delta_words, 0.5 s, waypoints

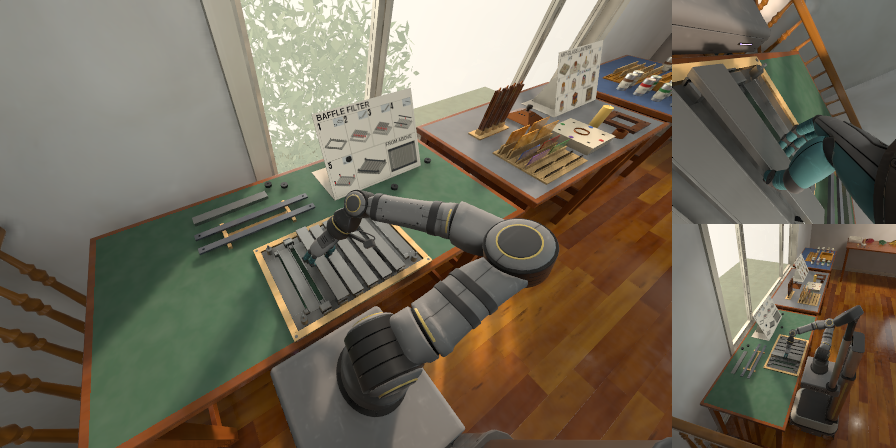R -45 604 385, -11 98 17, -86 0 -51, 30, tips 13 18 104, 18 60 105, 3 61 105. Base. Camera 652, 0 76 65, 100 0 0

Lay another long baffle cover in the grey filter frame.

R left 2 down 13 near 1 tipaway 0 close 15t501510498i500493498m500497499
